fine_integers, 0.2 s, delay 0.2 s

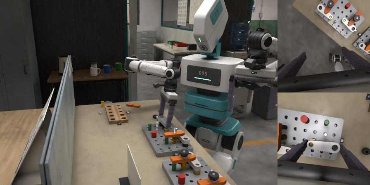R 384 -92 925, 11 -9 -99, -60 -80 0, 112. L 499 360 1126, 0 0 -100, 17 -99 0, 128. Base. Camera 1433 597 1476, -73 -61 -30, -64 77 0
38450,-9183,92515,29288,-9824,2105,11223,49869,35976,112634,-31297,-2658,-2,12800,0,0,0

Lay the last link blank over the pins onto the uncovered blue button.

38479,-9230,91126,29288,-9816,2110,10223,49872,35983,112623,-31298,-2659,0,12800,2,-3,-2
